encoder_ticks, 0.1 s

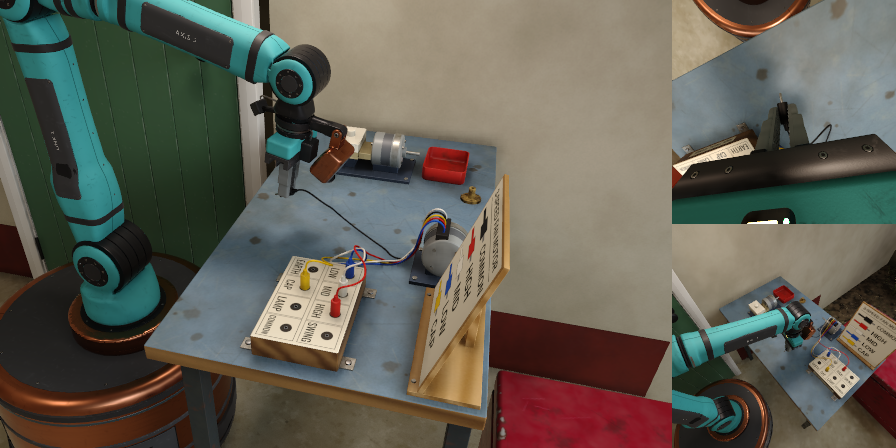R joints 3 -11 115 1 83 4, 509 -16 113, -14 2 -99, 12 99 1, 13. Camera 870 -898 650, -24 80 -54, 95 30 2
2077,1928,3361,2059,2992,2093,13

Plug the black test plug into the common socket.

2136,1895,3362,2043,2888,2089,0
